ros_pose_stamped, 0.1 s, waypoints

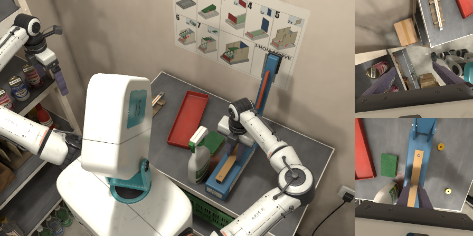R 484 -38 102, 0 0 -100, 16 -99 0, 25. L 206 589 272, 0 0 -100, 0 -100 0, 128. Camera -146 -395 1253, 43 43 -79, 67 -74 -4
right_pose: {position: {x: 0.4840, y: -0.0377, z: 0.1025}, orientation: {x: 0.997, y: 0.080, z: -0.001, w: 0.001}}
right_gripper: {position: 0.0248}
left_pose: {position: {x: 0.2063, y: 0.5890, z: 0.2722}, orientation: {x: -1.000, y: 0.000, z: 0.000, w: 0.000}}
left_gripper: {position: 0.1280}

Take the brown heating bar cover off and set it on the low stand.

right_pose: {position: {x: 0.4861, y: -0.0476, z: 0.1285}, orientation: {x: 0.997, y: 0.080, z: 0.001, w: 0.001}}
right_gripper: {position: 0.0003}
left_pose: {position: {x: 0.2061, y: 0.5888, z: 0.2723}, orientation: {x: -1.000, y: -0.007, z: 0.000, w: 0.000}}
